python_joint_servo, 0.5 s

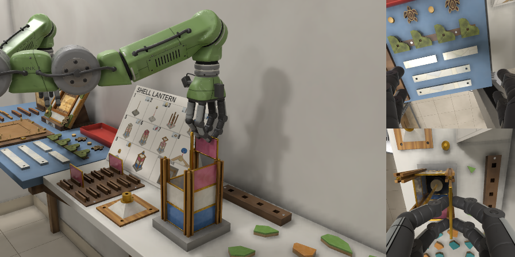R joints 8 28 49 33 123 143 104, 628 -275 249, 1 -1 -100, 98 21 0, 0, tips 18 -7 147, 18 8 146, -18 8 146, -18 -8 146. L joints 36 -36 88 65 72 -162 126, 359 401 224, 0 0 -100, 0 -100 0, 126, tips 18 74 147, 18 -74 147, -18 -74 147, -18 74 147. Torso joints 841. Base. Camera 158 -1080 561, 45 84 -30, 88 -47 1
right.servo_j([0.138, 0.488, 0.863, 0.584, 2.154, 2.494, 1.808])
right.gripper.move(0.000)
right.move_thumb(0.018, -0.007, 0.147)
right.move_index(0.018, 0.008, 0.146)
right.move_middle(-0.018, 0.008, 0.146)
right.move_ring(-0.018, -0.008, 0.146)
left.servo_j([0.635, -0.631, 1.544, 1.139, 1.260, -2.823, 2.195])
left.gripper.move(0.126)
left.move_thumb(0.018, 0.074, 0.147)
left.move_index(0.018, -0.074, 0.147)
left.move_middle(-0.018, -0.074, 0.147)
left.move_ring(-0.018, 0.074, 0.147)
torso.move(0.841)
base.move(0.000, 0.000, 0.000)

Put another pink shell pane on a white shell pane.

right.servo_j([0.138, 0.481, 0.844, 0.601, 2.169, 2.474, 1.823])
right.move_thumb(0.018, 0.002, 0.142)
right.move_index(0.018, -0.004, 0.140)
right.move_middle(-0.018, -0.005, 0.141)
right.move_ring(-0.018, 0.005, 0.141)
